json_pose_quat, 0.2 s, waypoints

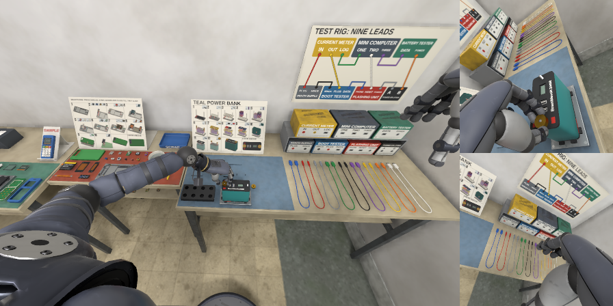R 444 -193 560, 0 0 -100, 100 0 0, 96, tips 15 -12 123, 21 106 124, 4 106 125, -13 107 122, -28 104 102. L 525 201 118, 6 -8 -99, -58 81 -10, 14, tips 16 -32 124, 24 -63 126, 6 -59 125, -10 -40 65, -21 -39 59. Base. Camera 126 28 741, 66 24 -71, 34 -94 0
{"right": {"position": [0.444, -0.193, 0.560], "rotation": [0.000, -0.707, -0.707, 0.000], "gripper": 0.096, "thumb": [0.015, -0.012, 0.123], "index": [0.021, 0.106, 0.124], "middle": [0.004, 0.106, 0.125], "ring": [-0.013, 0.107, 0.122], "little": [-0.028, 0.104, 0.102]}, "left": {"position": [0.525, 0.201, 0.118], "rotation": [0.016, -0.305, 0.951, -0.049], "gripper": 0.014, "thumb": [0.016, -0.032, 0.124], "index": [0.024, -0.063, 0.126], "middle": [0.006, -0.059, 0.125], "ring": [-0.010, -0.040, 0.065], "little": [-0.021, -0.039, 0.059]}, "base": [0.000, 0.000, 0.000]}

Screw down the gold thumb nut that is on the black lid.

{"right": {"position": [0.444, -0.192, 0.560]}, "left": {"position": [0.526, 0.201, 0.118], "rotation": [0.012, -0.229, 0.972, -0.050], "gripper": 0.000, "thumb": [0.018, -0.060, 0.113], "index": [0.022, -0.048, 0.121], "middle": [0.005, -0.048, 0.120], "ring": [-0.010, -0.040, 0.062], "little": [-0.020, -0.039, 0.056]}}
